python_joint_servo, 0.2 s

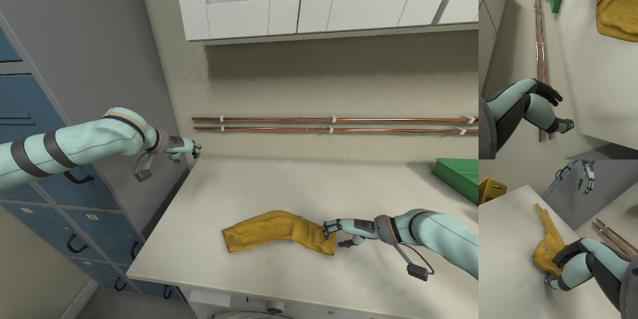R joints 45 64 -38 106 118 -56 -26, 487 -160 22, 9 27 -96, 28 92 29, 27, tips 13 19 104, 18 59 105, 3 59 105. L joints 73 94 -44 123 90 -67 18, 524 297 225, 47 34 -81, -67 74 -8, 39, tips 12 -13 105, 18 -65 105, 3 -65 106. Torso joints 214. Base. Head 15 24. Camera 167 24 481, 81 23 -54, 25 -97 -4
right.servo_j([0.790, 1.122, -0.665, 1.858, 2.066, -0.976, -0.458])
right.gripper.move(0.027)
right.move_thumb(0.013, 0.019, 0.104)
right.move_index(0.018, 0.059, 0.105)
right.move_middle(0.003, 0.059, 0.105)
left.servo_j([1.267, 1.644, -0.770, 2.144, 1.575, -1.162, 0.322])
left.gripper.move(0.039)
left.move_thumb(0.012, -0.013, 0.105)
left.move_index(0.018, -0.065, 0.105)
left.move_middle(0.003, -0.065, 0.106)
torso.move(0.214)
base.move(0.000, 0.000, 0.000)
head.move(0.260, 0.419)

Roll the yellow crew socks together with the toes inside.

right.servo_j([0.837, 1.124, -0.707, 1.863, 2.027, -1.001, -0.388])
right.gripper.move(0.033)
right.move_thumb(0.013, 0.015, 0.104)
right.move_index(0.018, 0.064, 0.105)
right.move_middle(0.003, 0.064, 0.105)
left.move_thumb(0.013, -0.013, 0.105)
left.move_index(0.018, -0.064, 0.105)
left.move_middle(0.003, -0.065, 0.105)
head.move(0.260, 0.421)
